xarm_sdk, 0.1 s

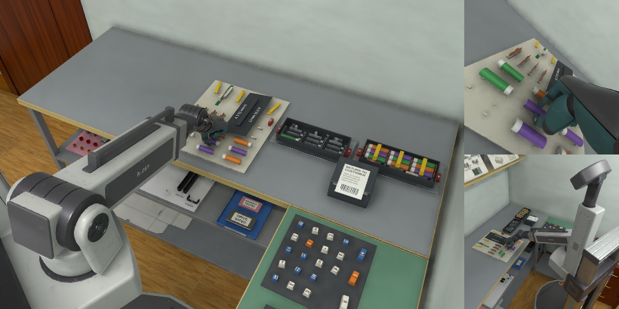R 575 289 25, 0 0 -100, 90 43 0, 0, tips 15 33 122, 17 61 122, 7 33 78, -8 29 71, -16 30 61. Base. Camera 44 -566 1030, 40 55 -73, 80 -60 -2
arm.set_servo_cartesian([574.5, 288.5, 25.1, 179.8, -0.1, 115.3])
arm.set_gripper_position(0)
arm.move_thumb(15.3, 33.4, 122.1)
arm.move_index(16.6, 60.8, 122.1)
arm.move_middle(6.5, 33.2, 77.7)
arm.move_ring(-8.2, 29.2, 70.7)
arm.move_little(-16.2, 30.2, 60.9)
base.move(0.0, 0.0, 0.0)

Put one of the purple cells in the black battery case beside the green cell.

arm.set_servo_cartesian([574.3, 288.4, 34.7, 179.8, -0.1, 115.3])
arm.set_gripper_position(4)
arm.move_thumb(16.4, 47.7, 116.8)
arm.move_index(18.1, 49.5, 119.2)
arm.move_middle(6.5, 32.2, 73.7)
arm.move_ring(-8.2, 28.1, 66.7)
arm.move_little(-15.9, 30.4, 58.5)
base.move(-0.2, -0.1, 0.0)
